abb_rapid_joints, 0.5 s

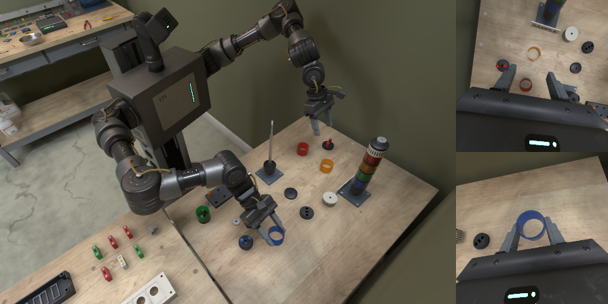R joints 96 22 -99 90 -68 -39 -21, 717 -169 78, 73 -7 -68, -10 -100 -1, 49. L joints 126 30 -121 92 -61 13 -37, 647 250 183, 38 -7 -92, -18 -98 0, 62. Torso joints 555. Base. Camera 880 -498 862, -48 48 -73, 76 64 -8
T_ROB_R: MoveAbsJ [96.4,21.8,-98.7,89.8,-67.7,-39.1,-21.5], vmax, fine, tool0;
T_ROB_R: g_MoveTo 49.2;
T_ROB_L: MoveAbsJ [125.9,29.6,-121.5,92.0,-61.1,12.6,-37.0], vmax, fine, tool0;
T_ROB_L: g_MoveTo 62.2;
Set_torso [555.4];
Set_base [0.0,0.0,0.0];

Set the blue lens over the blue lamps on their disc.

T_ROB_R: MoveAbsJ [97.8,35.1,-99.9,112.9,-70.6,-41.9,-16.2], vmax, fine, tool0;
T_ROB_R: g_MoveTo 46.8;
T_ROB_L: MoveAbsJ [126.1,29.5,-121.5,91.7,-61.2,12.9,-37.2], vmax, fine, tool0;
Set_torso [553.1];
Set_base [0.1,0.0,0.0];
